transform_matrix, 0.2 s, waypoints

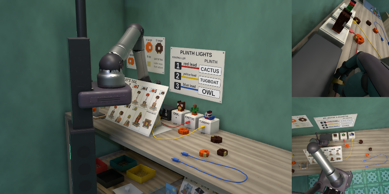R 420 291 48, 8 3 -100, 36 -93 0, 7, tips 14 33 124, 23 54 126, 6 56 125, -10 43 56, -22 42 51. Base. Camera -212 -1426 602, 29 93 -24, 95 -30 0
matrix: 0.931 0.356 0.082 0.420 0.355 -0.934 0.029 0.291 0.086 0.002 -0.996 0.048; gripper: 0.007; thumb: 0.014 0.033 0.124; index: 0.023 0.054 0.126; middle: 0.006 0.056 0.125; ring: -0.010 0.043 0.056; little: -0.022 0.042 0.051
base: 0.000 0.000 0.000

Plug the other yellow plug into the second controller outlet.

matrix: 0.931 0.356 0.082 0.423 0.355 -0.934 0.029 0.293 0.087 0.002 -0.996 0.048; gripper: 0.000; thumb: 0.018 0.059 0.114; index: 0.020 0.039 0.119; middle: 0.005 0.045 0.119; ring: -0.010 0.042 0.056; little: -0.021 0.041 0.052
